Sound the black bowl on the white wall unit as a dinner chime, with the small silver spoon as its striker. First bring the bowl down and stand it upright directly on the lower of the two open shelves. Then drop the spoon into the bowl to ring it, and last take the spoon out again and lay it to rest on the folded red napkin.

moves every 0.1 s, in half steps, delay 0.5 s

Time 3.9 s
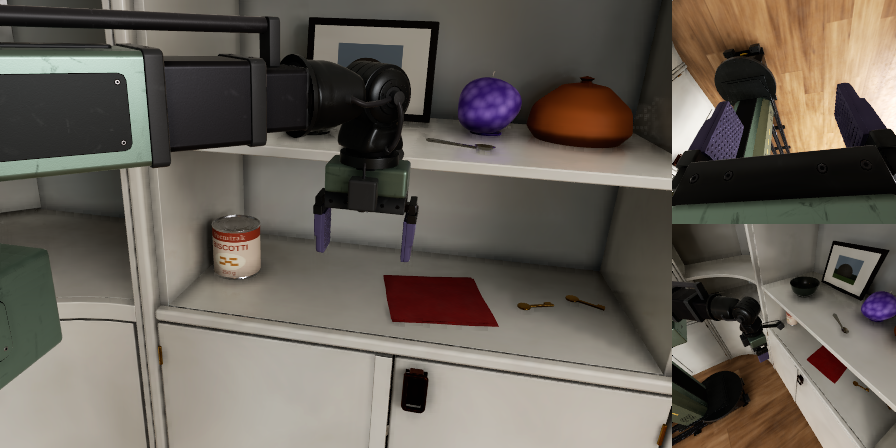C521 R512567405500600500598500480094e491518391

hold
R500496500
R500484500e500484500
R500468500e500468500
R500456500e500460500
R500446500e500456500
R500444500e500456500
R500444500e500458500
R500446500e500458500
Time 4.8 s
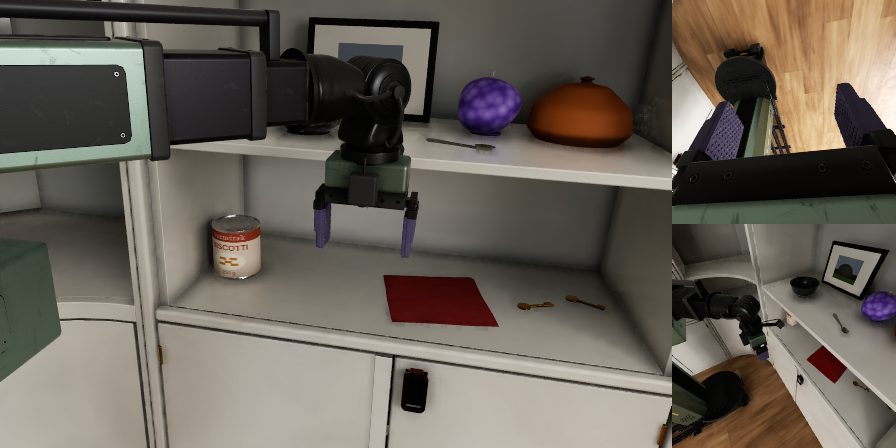C521 R512565405500600500598500480094e491517391

R500444500e500458500
R500444500e500458500
R500446500e500458500
R500454500e500458500
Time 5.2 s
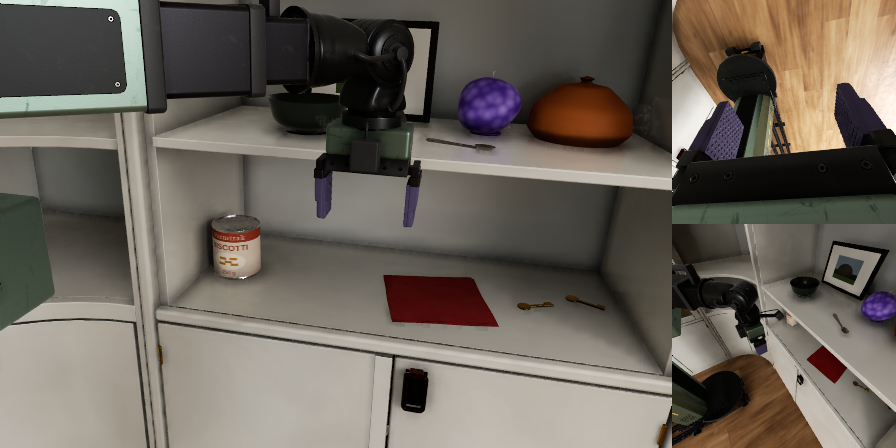C521 R512555405500600500598500480094e491507391

R500468500e500468500
hold
hold
hold
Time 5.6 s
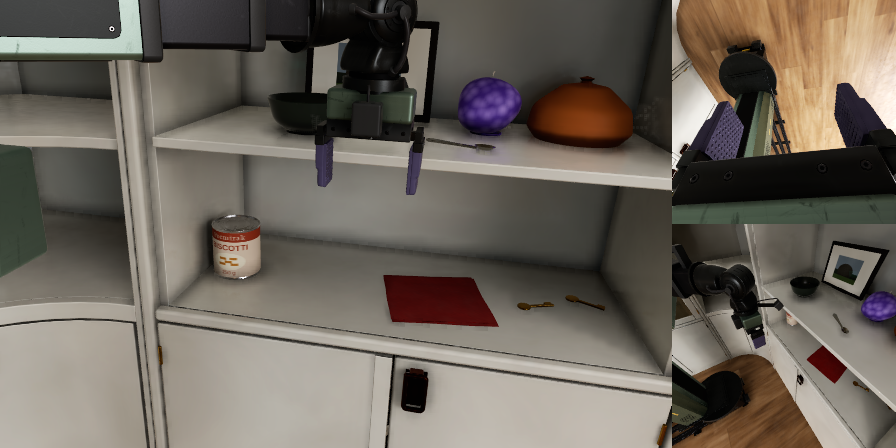C521 R512545405500600500598500480094e491497391

hold
R497500507502496499496
R493500514503492498492
R488500525507486496500
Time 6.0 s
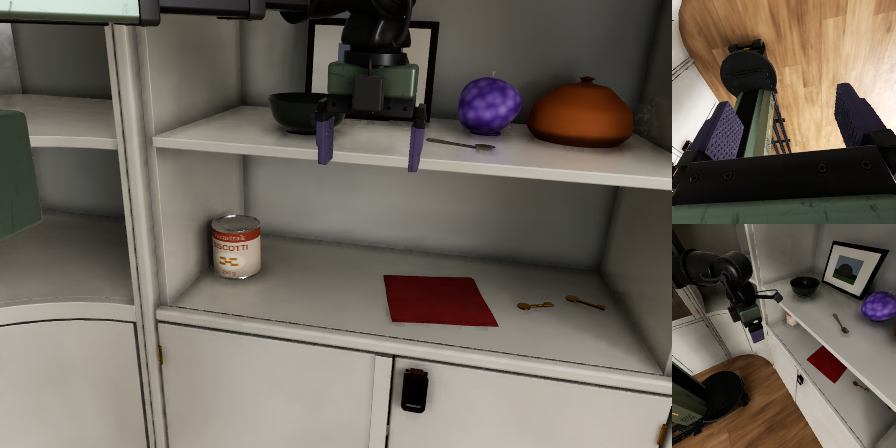C521 R512539405500600500598500480094e491490391

R482500538510480493488
R477498549513476491500
R474498555515472490496
R474496558516470487500
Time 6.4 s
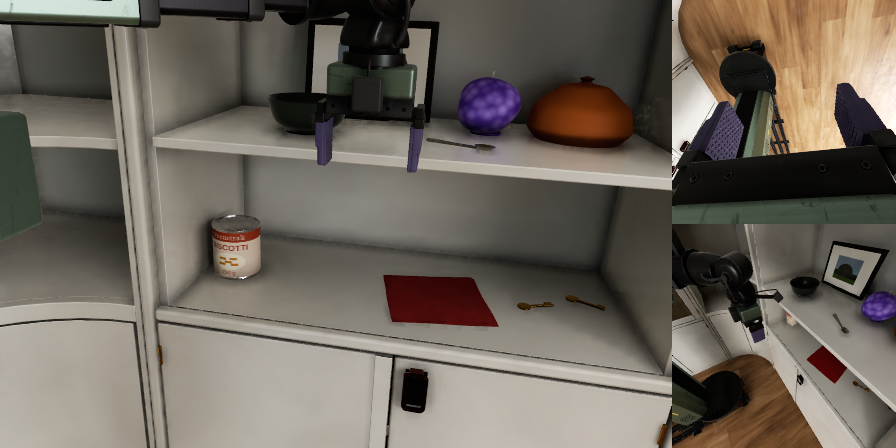C521 R511539406501600501598500483094e491491391

R474494558516470487496
R474492558515470486500
R474492558515470486496
R472490556513470484500
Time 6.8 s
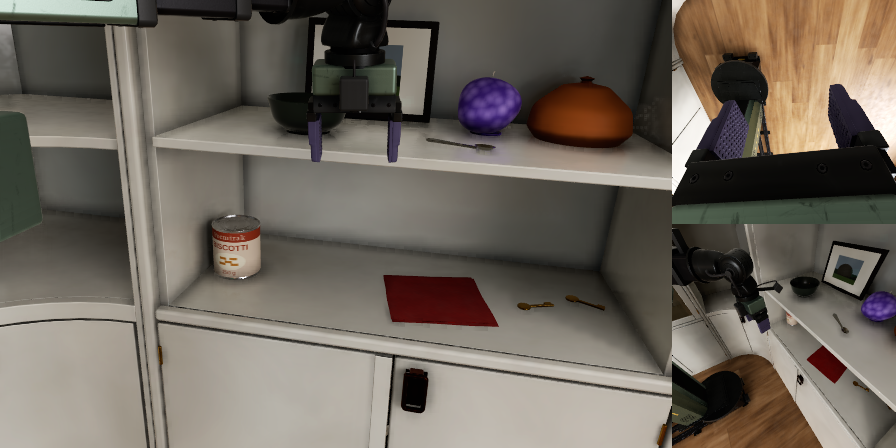C521 R507539415505599510600495498078e486491394

R472490556513472484496
R472488556512472485500
R474488558512472482496
R474486558511472481500
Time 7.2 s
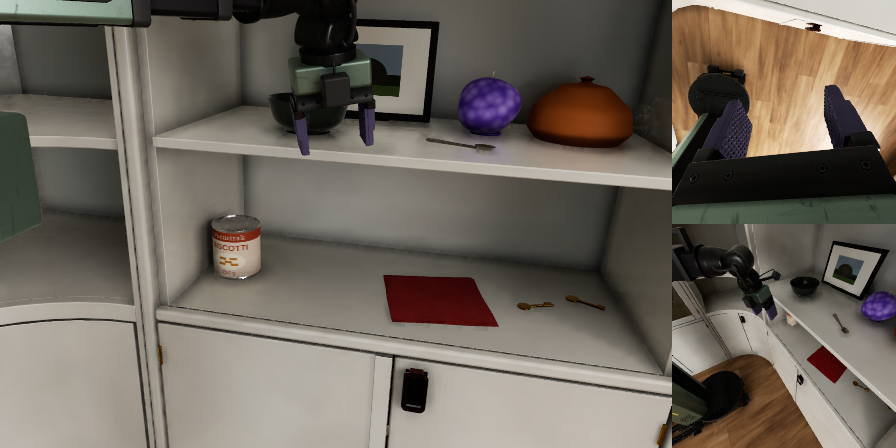C521 R501538428512597522596483521070e478491399

R474486558510472479496
R474484558512472478500
R472484559512474478496
R472482559509474477500
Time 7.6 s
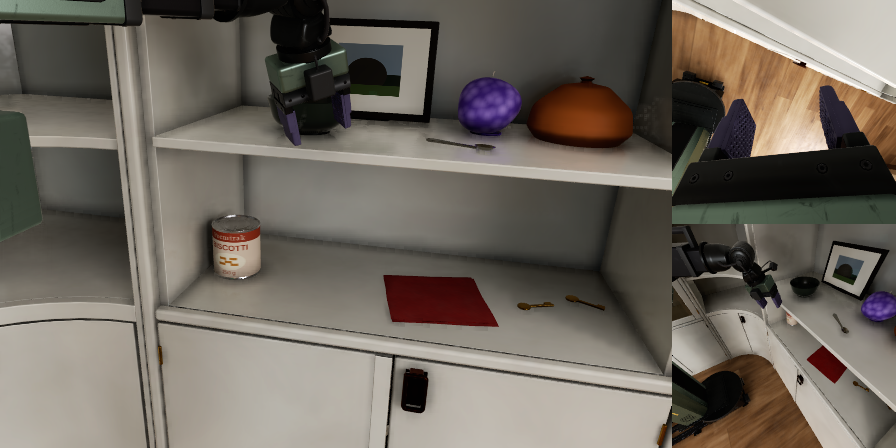C521 R495536441517592534587470539062e471491405

R474482558509474477496
R474480558511476476500
R472478556510476475496
R475480553508478476500
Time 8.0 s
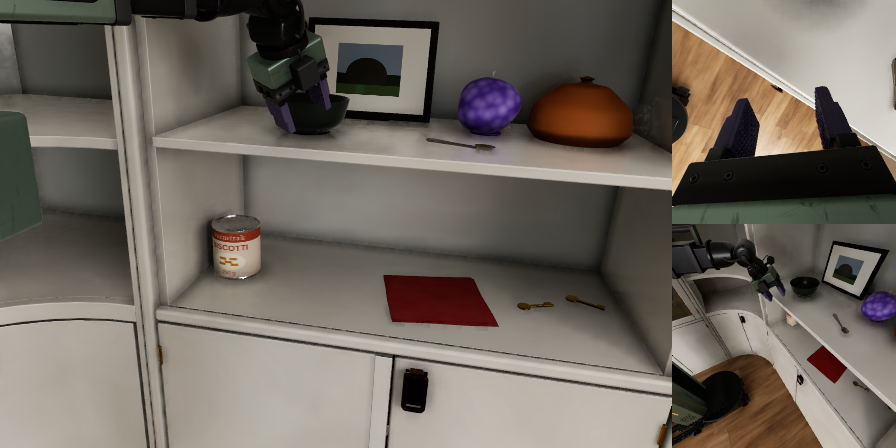C521 R489533453523586545571453553054e464491410

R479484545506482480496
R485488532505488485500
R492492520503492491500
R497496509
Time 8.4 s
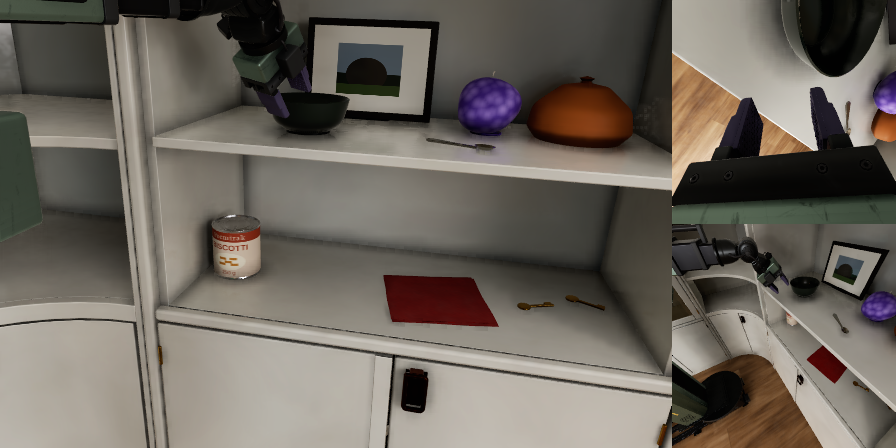C521 R482529466528578556550438561046e457491417

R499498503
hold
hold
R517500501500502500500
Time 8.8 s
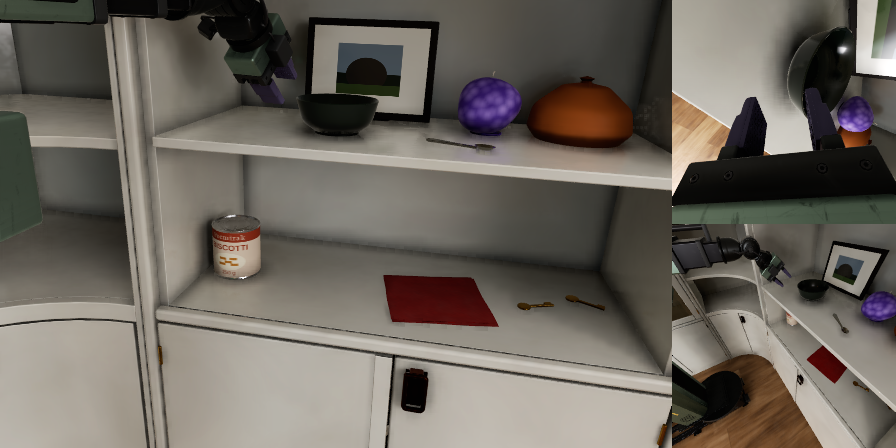C521 R478526475532572562533430564042e452491422

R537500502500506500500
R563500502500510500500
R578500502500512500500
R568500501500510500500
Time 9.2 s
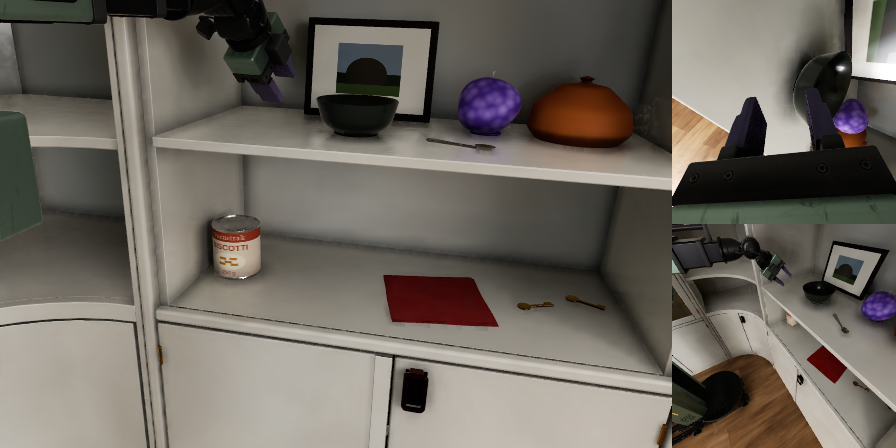C521 R478525476532571563532430563042e451491423

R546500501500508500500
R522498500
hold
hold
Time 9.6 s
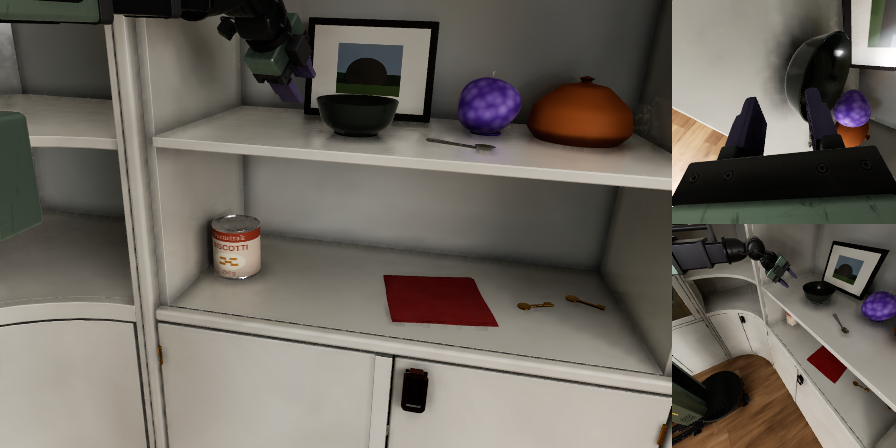C521 R488525476535571561535430562042e457491424

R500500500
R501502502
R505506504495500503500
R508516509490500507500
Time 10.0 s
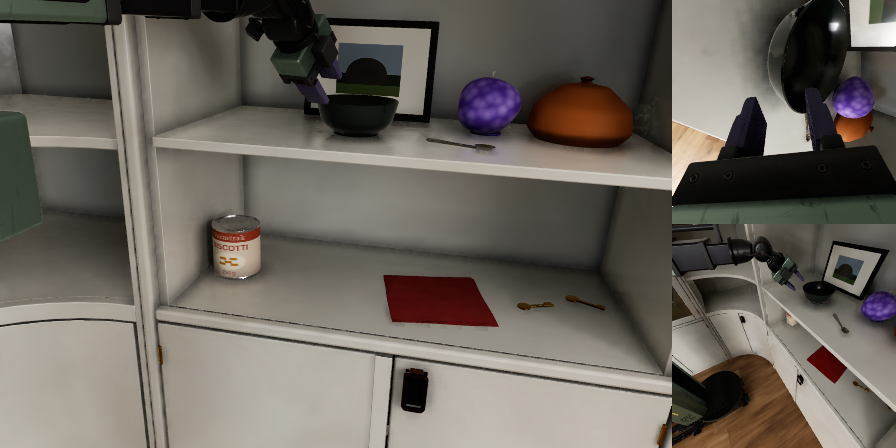C521 R497525476538571560538429560042e465491426

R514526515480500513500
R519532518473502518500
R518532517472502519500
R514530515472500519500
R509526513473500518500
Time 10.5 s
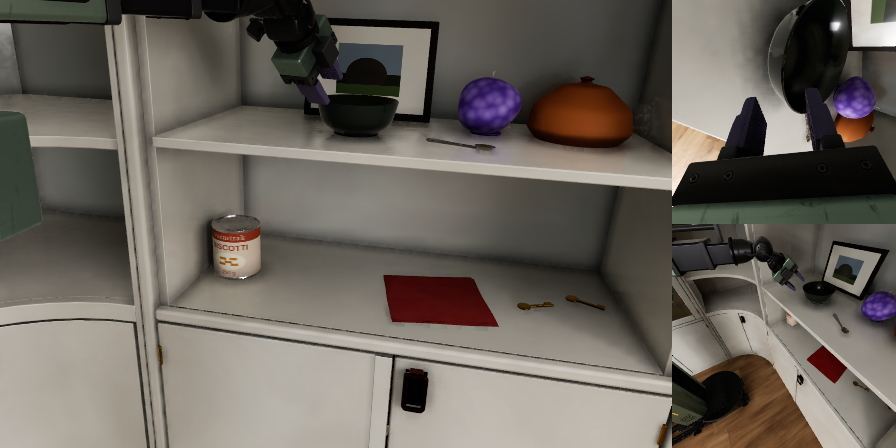C521 R497526477537572559539431561042e466491427

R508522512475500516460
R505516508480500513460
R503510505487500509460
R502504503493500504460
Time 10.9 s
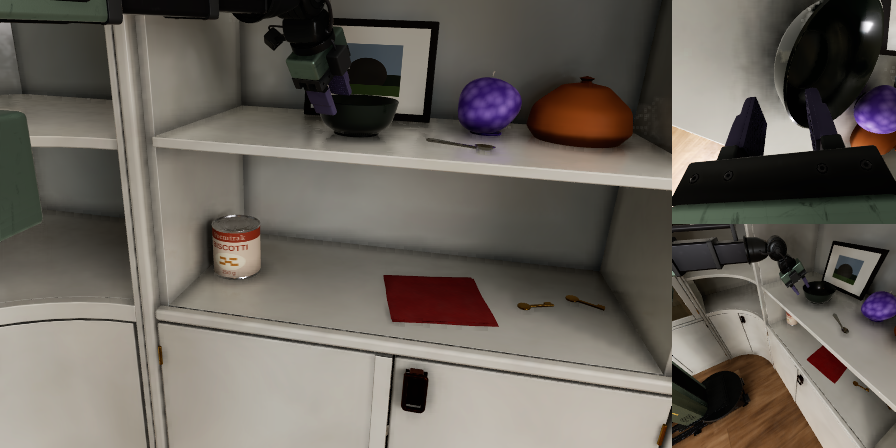C521 R501532480528585544546448571042e474490438

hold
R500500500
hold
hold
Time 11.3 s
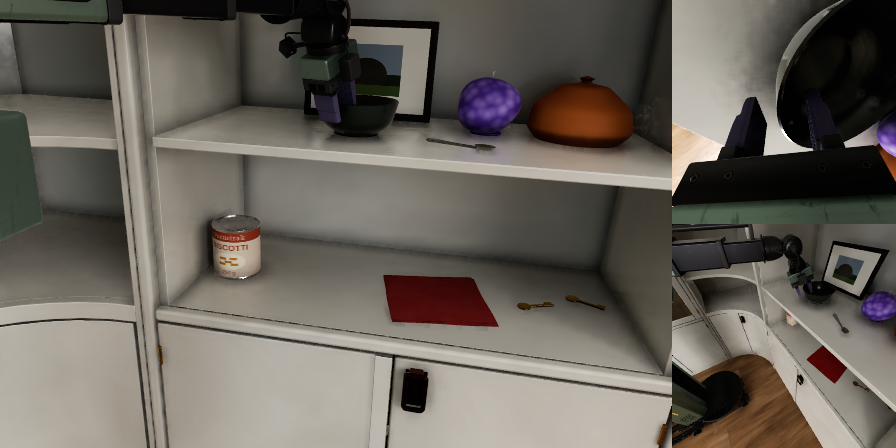C521 R503537483517595527551468579040e481490448

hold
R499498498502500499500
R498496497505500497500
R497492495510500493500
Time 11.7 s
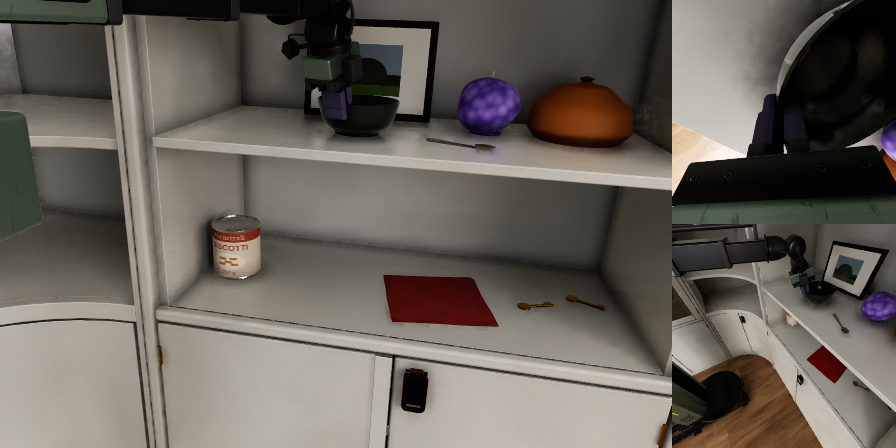C521 R503537483516596525552471580006e482491450

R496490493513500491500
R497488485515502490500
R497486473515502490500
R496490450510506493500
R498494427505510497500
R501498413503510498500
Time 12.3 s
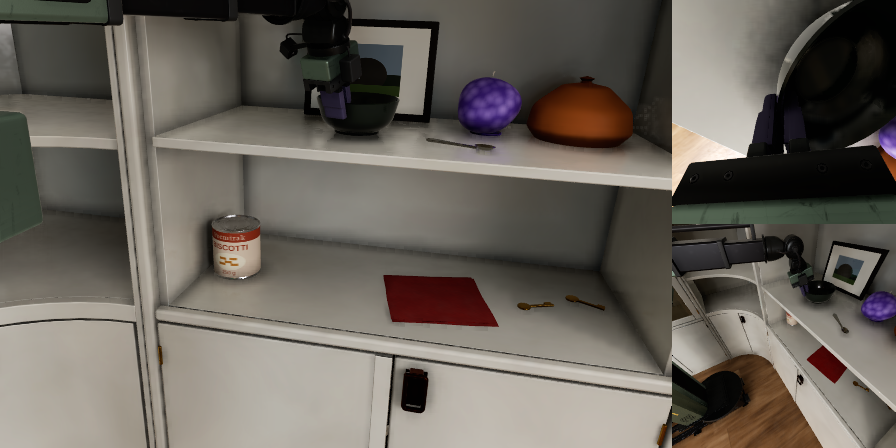C521 R503537483518594528551467579006e480491448

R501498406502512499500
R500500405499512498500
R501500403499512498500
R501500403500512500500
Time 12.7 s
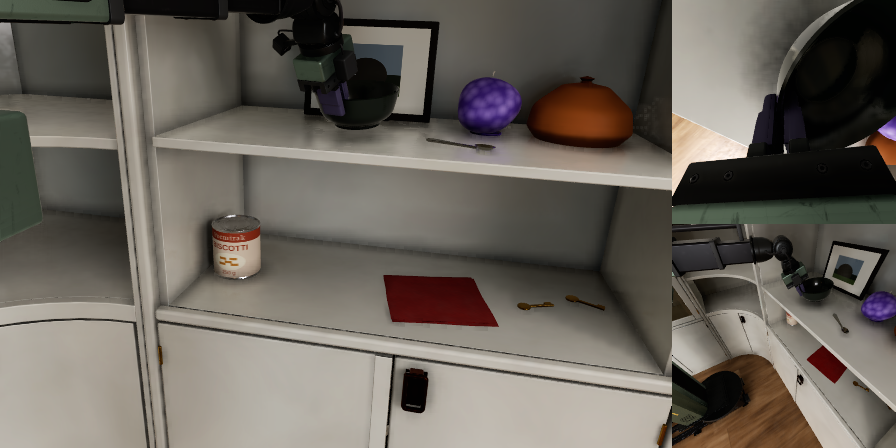C521 R502534476525590536551456574006e476490438

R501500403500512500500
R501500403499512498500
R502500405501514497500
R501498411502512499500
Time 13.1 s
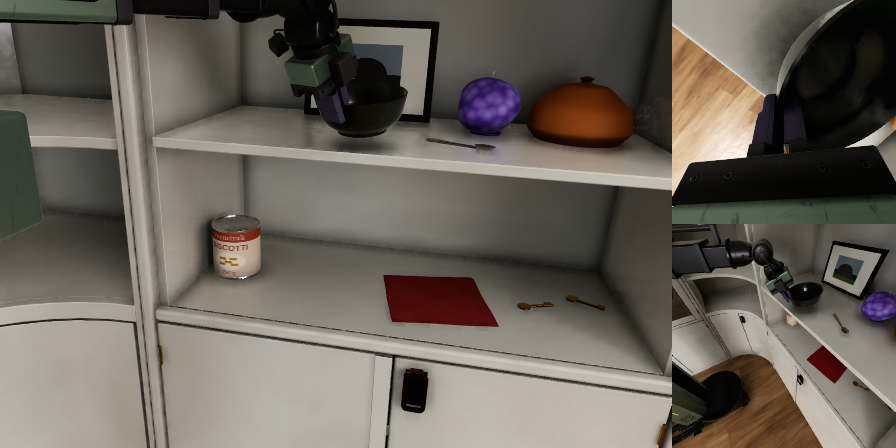C521 R502534456528589535557455569006e473490419

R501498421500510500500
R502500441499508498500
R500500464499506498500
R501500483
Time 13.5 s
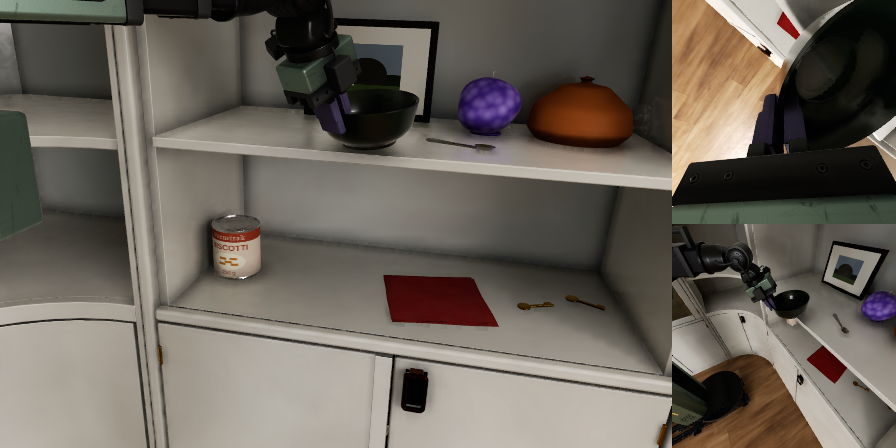C521 R502534434531589532563455564006e470490400

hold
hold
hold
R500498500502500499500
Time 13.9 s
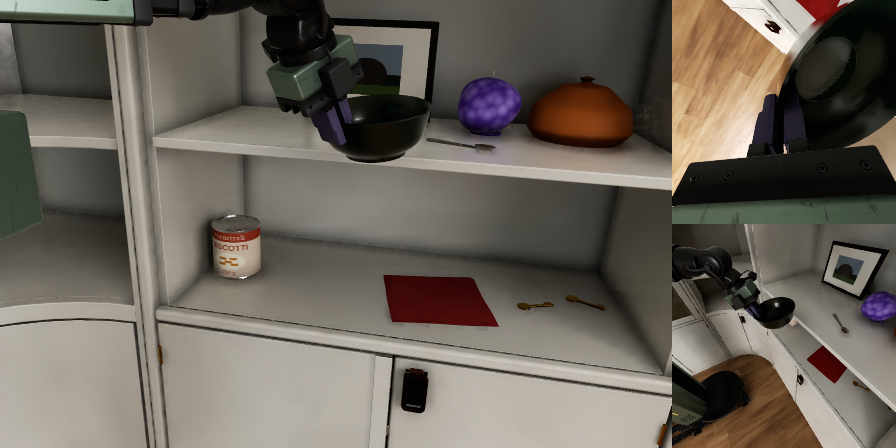C521 R503534417534589530568455558006e467491386

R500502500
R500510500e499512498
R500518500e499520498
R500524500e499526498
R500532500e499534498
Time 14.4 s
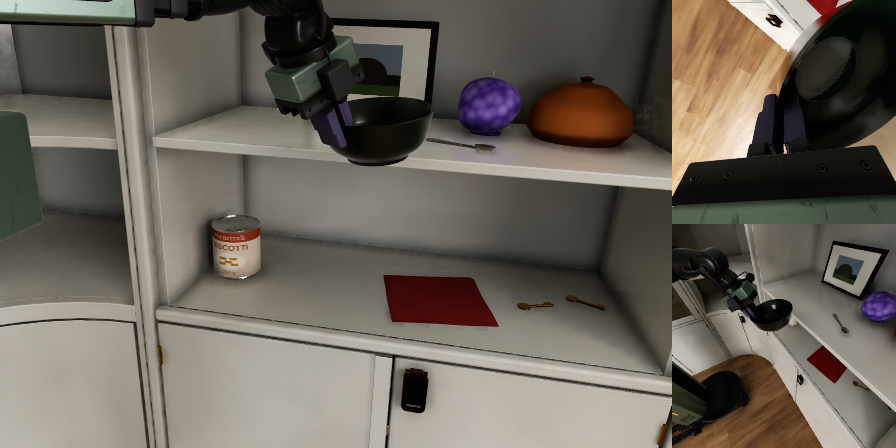C521 R503534415534589529568455557006e467491385

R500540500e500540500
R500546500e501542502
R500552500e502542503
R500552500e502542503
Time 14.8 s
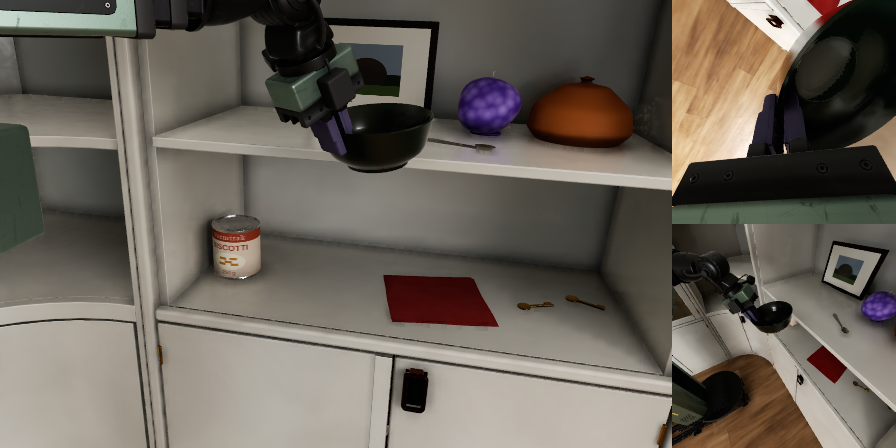C521 R503537415535589529568455557006e467493385

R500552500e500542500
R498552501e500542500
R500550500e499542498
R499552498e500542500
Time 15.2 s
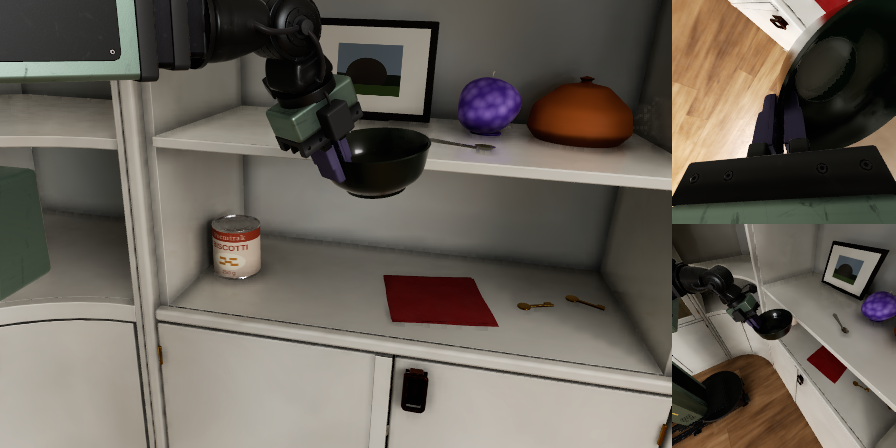C521 R503546415534589529569455557006e467501385

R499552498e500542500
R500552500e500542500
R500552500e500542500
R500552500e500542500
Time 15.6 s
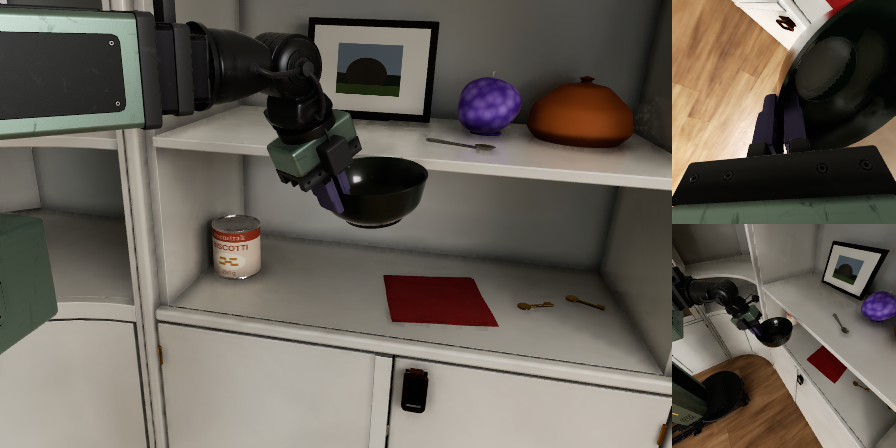C521 R503557415534590528569456558006e468512385

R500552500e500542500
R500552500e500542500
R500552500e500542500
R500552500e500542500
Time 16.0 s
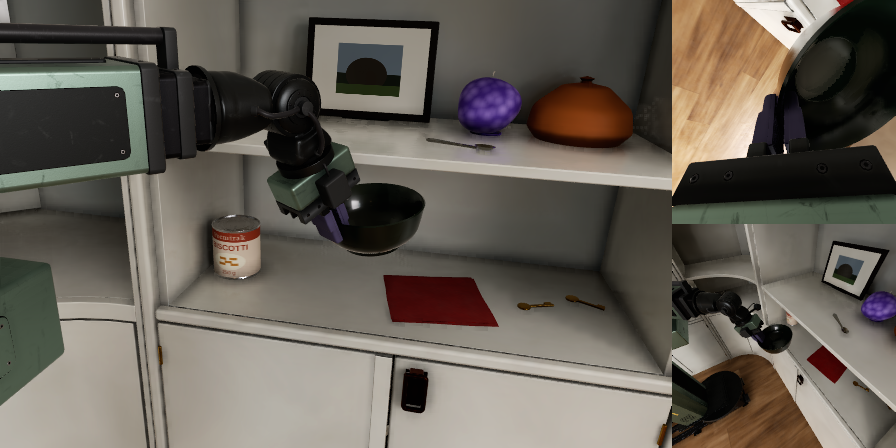C521 R503567415533590528569456558006e468521385

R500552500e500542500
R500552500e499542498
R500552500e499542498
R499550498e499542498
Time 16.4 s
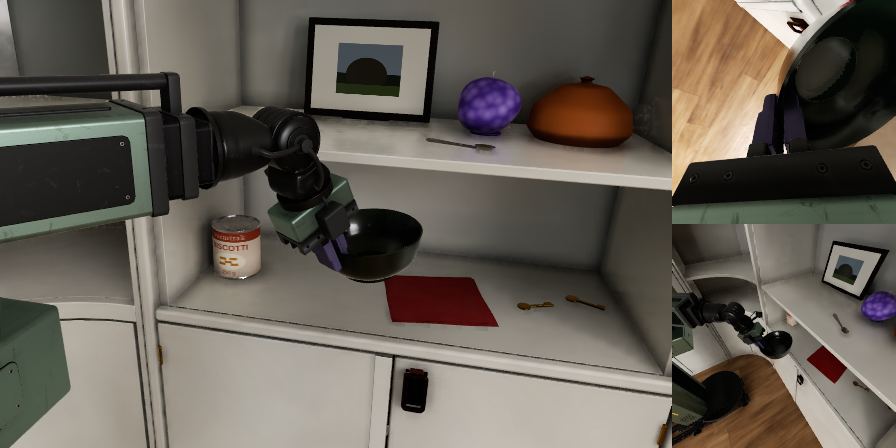C521 R503577415533590528569456558006e468531385

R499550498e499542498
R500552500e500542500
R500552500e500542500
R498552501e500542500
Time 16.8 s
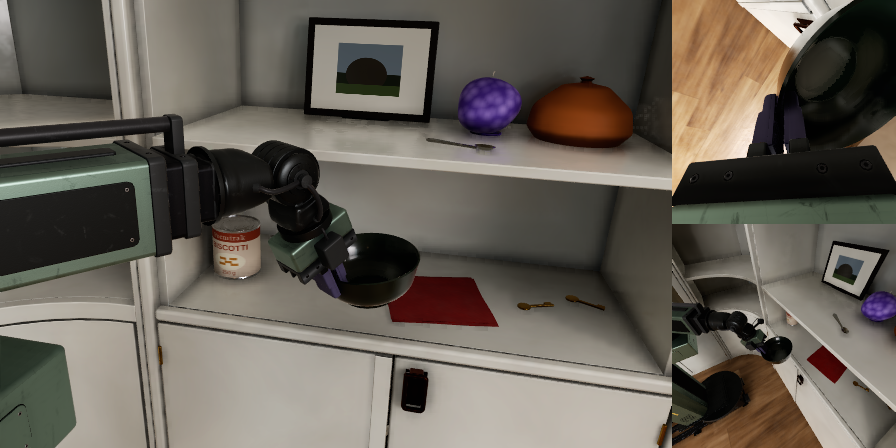C521 R503587415533590528569456558006e468541385

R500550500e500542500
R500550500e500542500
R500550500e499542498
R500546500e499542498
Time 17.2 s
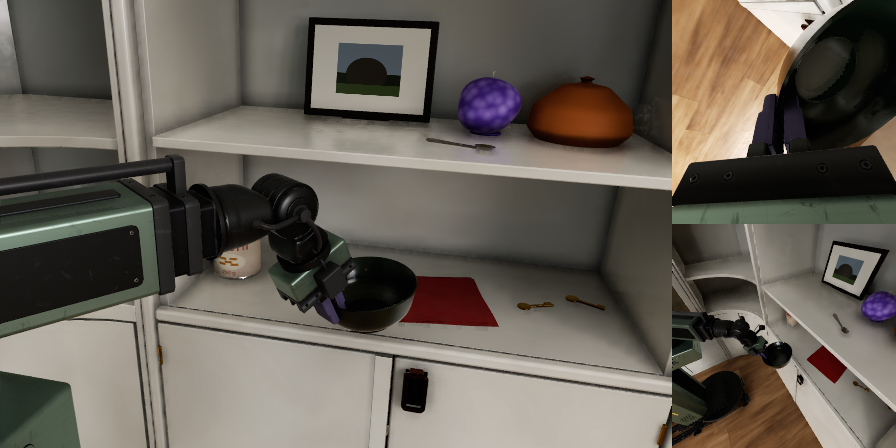C521 R503597415533590528569456558006e468551385

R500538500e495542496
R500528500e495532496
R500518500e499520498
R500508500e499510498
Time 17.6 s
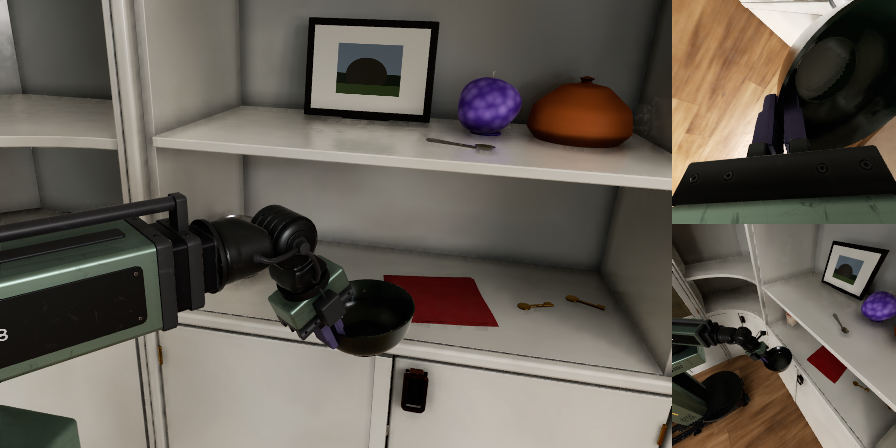C521 R503607415534590528569456558006e467561385

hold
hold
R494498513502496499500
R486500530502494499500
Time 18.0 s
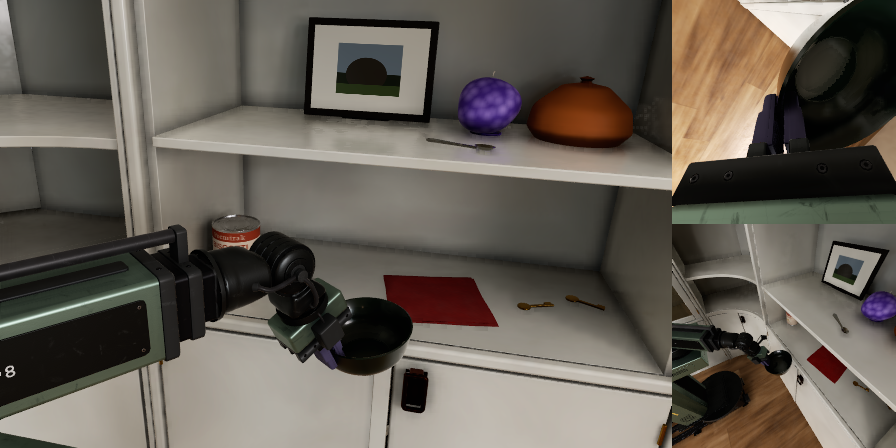C521 R503614415535589529568455557006e467570385

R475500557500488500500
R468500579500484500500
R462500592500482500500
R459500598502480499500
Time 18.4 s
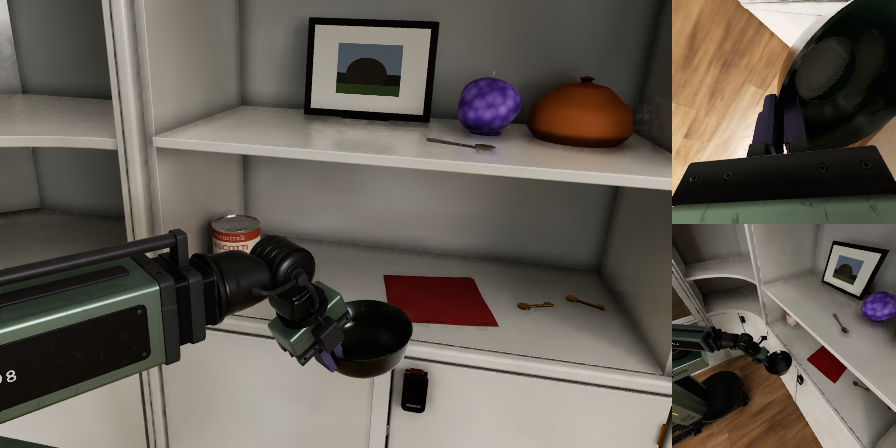C521 R503615415534589529568455558006e467571385

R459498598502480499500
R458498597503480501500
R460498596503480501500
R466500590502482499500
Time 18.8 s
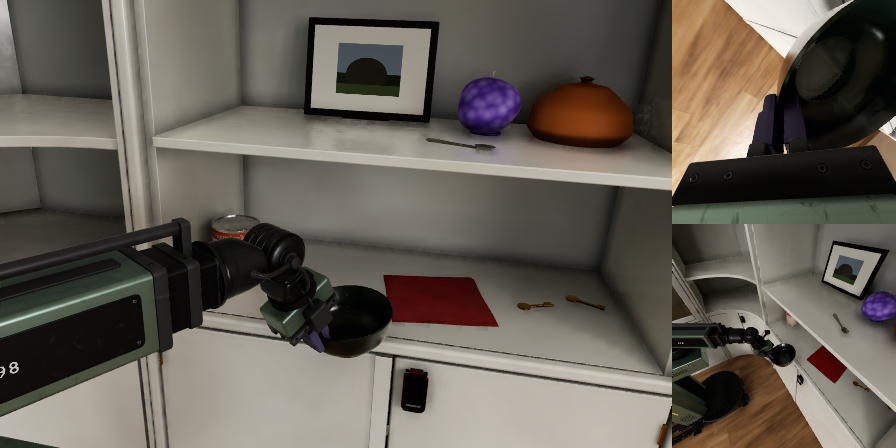C521 R497615429531590532562455564006e465571394

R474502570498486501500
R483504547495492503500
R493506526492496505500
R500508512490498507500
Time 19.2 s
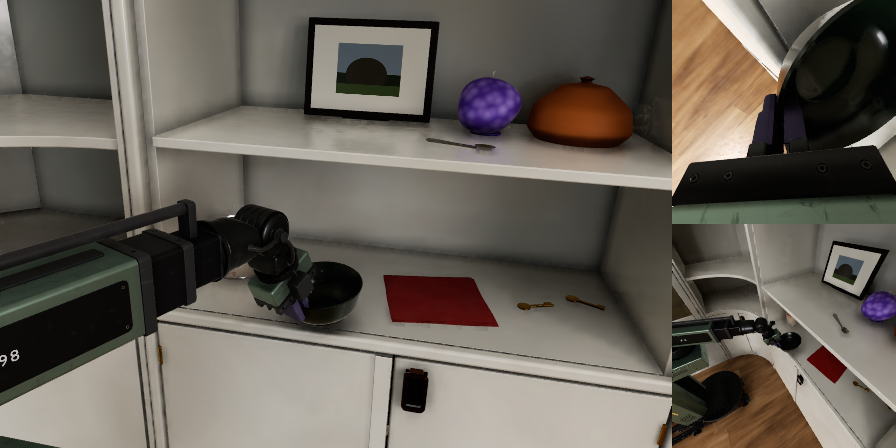C521 R487615451526590536552456573006e461571411

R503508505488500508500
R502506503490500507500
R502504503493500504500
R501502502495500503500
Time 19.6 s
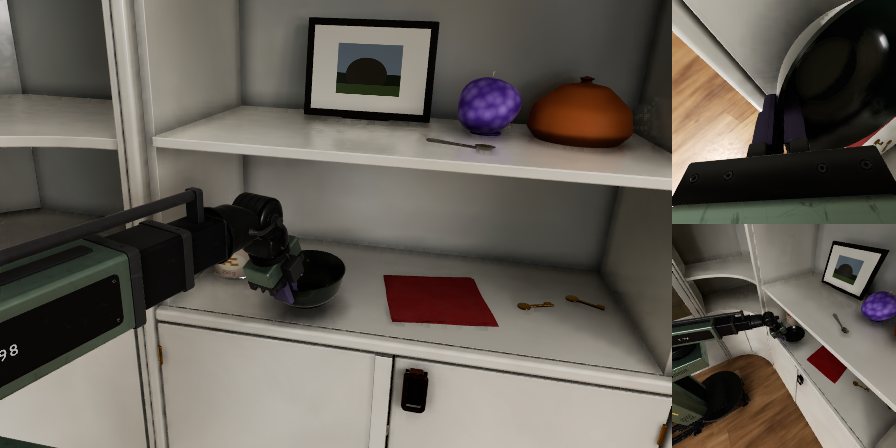C521 R482616465521591535546459579006e459572425

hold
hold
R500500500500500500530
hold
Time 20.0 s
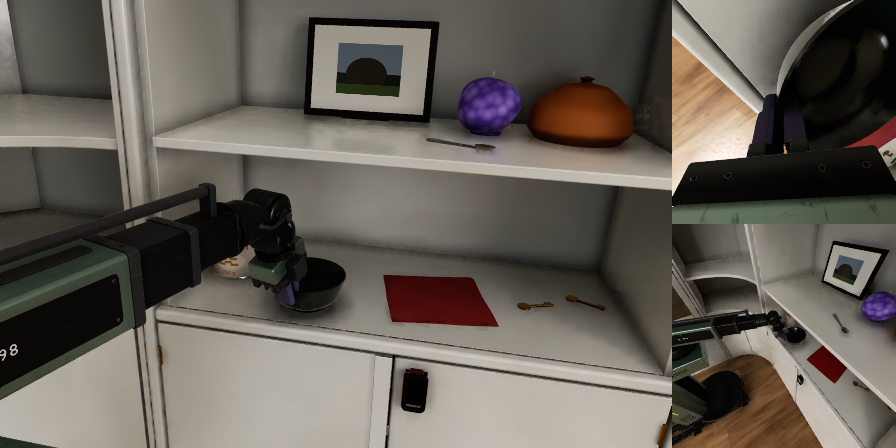C521 R483618466516595527547469582006e462572431

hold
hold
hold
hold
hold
